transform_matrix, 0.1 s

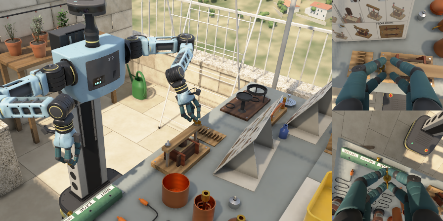R 371 -402 241, 0 0 -100, -41 91 0, 0, tips 18 -7 130, 19 6 130, -19 6 130, -19 -7 130. L 501 190 189, 52 5 -86, 8 -100 -1, 6, tips 18 13 131, 19 -10 131, -19 -10 130, -19 12 130. Base. Camera 1179 -891 1008, -52 67 -53, 78 63 3
right matrix: -0.914 -0.406 0.000 0.371 -0.406 0.914 -0.002 -0.402 0.001 -0.002 -1.000 0.241; gripper: 0.000; thumb: 0.018 -0.007 0.130; index: 0.019 0.006 0.130; middle: -0.019 0.006 0.130; ring: -0.019 -0.007 0.130
left matrix: 0.853 0.083 0.515 0.501 0.065 -0.996 0.053 0.190 0.518 -0.011 -0.856 0.189; gripper: 0.006; thumb: 0.018 0.013 0.131; index: 0.019 -0.010 0.131; middle: -0.019 -0.010 0.130; ring: -0.019 0.012 0.130
base: 0.000 0.000 0.000

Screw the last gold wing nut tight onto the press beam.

right matrix: -0.914 -0.406 0.000 0.371 -0.406 0.914 -0.001 -0.402 0.000 -0.001 -1.000 0.241; thumb: 0.019 0.016 0.117; index: 0.019 -0.032 0.098; middle: -0.019 -0.034 0.092; ring: -0.018 0.032 0.095
left matrix: 0.972 -0.052 0.230 0.504 -0.058 -0.998 0.018 0.201 0.229 -0.031 -0.973 0.189; gripper: 0.027; thumb: 0.018 0.021 0.131; index: 0.019 -0.022 0.131; middle: -0.019 -0.024 0.132; ring: -0.019 0.023 0.131
